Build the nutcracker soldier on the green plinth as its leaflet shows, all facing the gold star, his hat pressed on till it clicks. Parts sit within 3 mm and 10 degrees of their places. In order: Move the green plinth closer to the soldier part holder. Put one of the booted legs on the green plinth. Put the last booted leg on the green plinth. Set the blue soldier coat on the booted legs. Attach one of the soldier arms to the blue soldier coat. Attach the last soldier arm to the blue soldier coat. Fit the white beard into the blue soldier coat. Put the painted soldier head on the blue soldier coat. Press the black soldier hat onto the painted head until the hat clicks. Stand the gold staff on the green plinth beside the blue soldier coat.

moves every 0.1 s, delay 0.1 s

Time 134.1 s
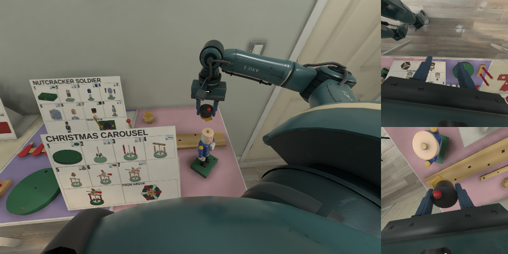C547 R515596349500600501400500506048e587554329 L395566233500600500401500511055e386527159 E466547

R499481473499482500500
R500482473499482500500
R500484474499483500500
R501489475499484500500
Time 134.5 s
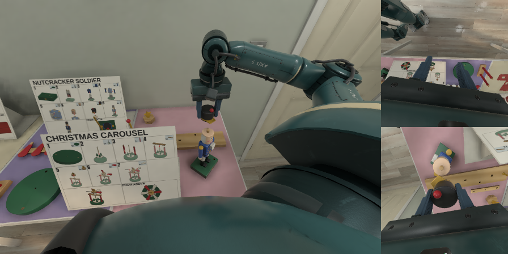C547 R515588337500600501402500480048e587552328 L395566233500600501401500511055e386527159 E466547

R501494478499485500500
R501503485500490500500
R501510491500495500500
R500509496
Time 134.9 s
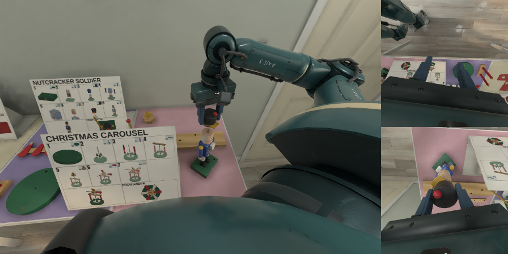C547 R515587329500600501407500462048e588552328 L395566233500600501401500511055e386527159 E466547

R500504499499499500500
hold
R500500500500500500500
hold
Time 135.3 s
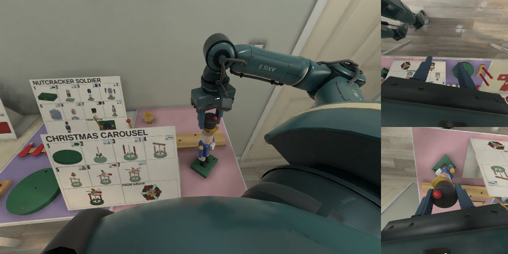C547 R515589328500600500408500461048e589552328 L395566233500600501401500511055e386527159 E466547

R500502501
R500504501500499500500
R500506501
R500506502500499500500
R501506502
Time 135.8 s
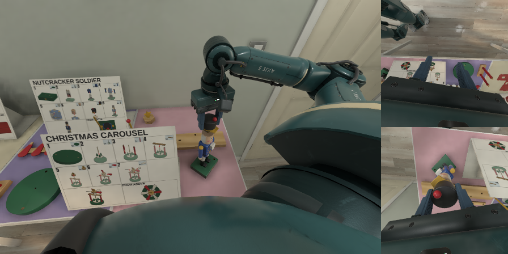C547 R515591329500600500408500460048e589552327 L395566233500600501401500511055e386527159 E466547

R501505501500499500500
R500505501
R500506501501499500500
R500506501
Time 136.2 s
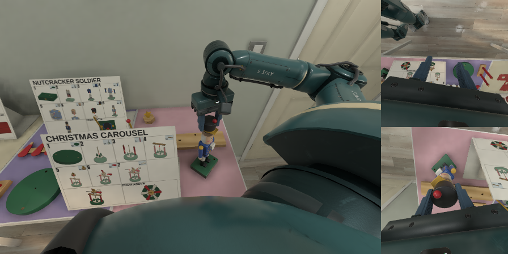C547 R515593330500600500409500459048e589553327 L395566233500600501401500511055e386527159 E466547

R500505500
R500505500
R500506500
R500506500
